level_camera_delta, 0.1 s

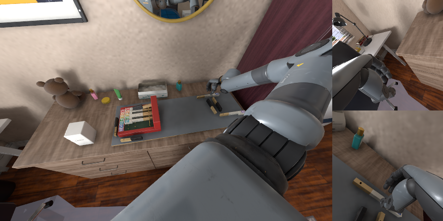R 319 580 620, -2 100 -3, -20 3 98, 23, tips 17 27 124, 25 66 124, 6 66 125, -13 41 66. L -625 474 -64, 0 100 2, 89 1 -46, 23, tips 17 -27 124, 25 -67 125, 6 -67 125, -14 -68 121. Base. Head -38 52. Camera 649, -2 79 61, 100 2 0

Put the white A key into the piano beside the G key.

R499499500500500500501t500499501i500500500m500500500r500500500 L500500500500500500501t500500500i500500500m500500500r500500500 B500500500
